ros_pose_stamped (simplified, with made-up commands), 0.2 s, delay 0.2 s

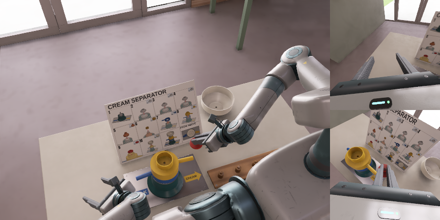R 505 13 1028, 57 29 -77, 45 -89 0, 12. L 474 449 1032, 73 38 -57, 46 -89 0, 82. Camera -117 435 2130, 58 -26 -77, -43 -90 -2
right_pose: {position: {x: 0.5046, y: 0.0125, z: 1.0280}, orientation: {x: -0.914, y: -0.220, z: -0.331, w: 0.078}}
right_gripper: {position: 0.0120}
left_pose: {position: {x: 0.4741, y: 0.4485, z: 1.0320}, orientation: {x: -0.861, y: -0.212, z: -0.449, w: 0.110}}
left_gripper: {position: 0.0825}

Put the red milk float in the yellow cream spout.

right_pose: {position: {x: 0.5016, y: 0.1267, z: 1.0550}, orientation: {x: -0.893, y: -0.293, z: -0.325, w: 0.107}}
right_gripper: {position: 0.0000}
left_pose: {position: {x: 0.4741, y: 0.4483, z: 1.0321}, orientation: {x: -0.861, y: -0.211, z: -0.449, w: 0.110}}
